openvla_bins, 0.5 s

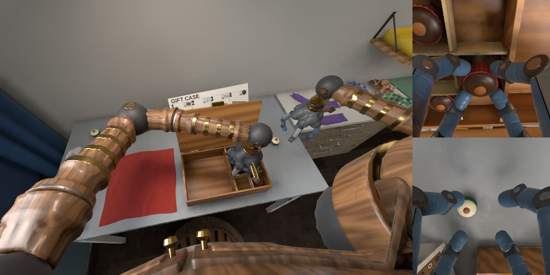R 448 -26 825, 0 56 83, -57 68 -46, 70, tips 0 -45 179, 45 0 179, 0 45 179, -45 0 179. L 157 131 770, -5 49 87, -57 70 -43, 44, tips 0 30 179, 33 -1 179, 0 -33 178, -31 0 179. Base. Camera 809, 0 -56 -83

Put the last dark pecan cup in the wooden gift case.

128 128 128 128 128 128 91 128 128 128 128 128 128 128 128 128 128 128 128 128 134 137 128 128 128 38 128 128 128 128 128 128 128 128 128 128 128 128 128 128 128
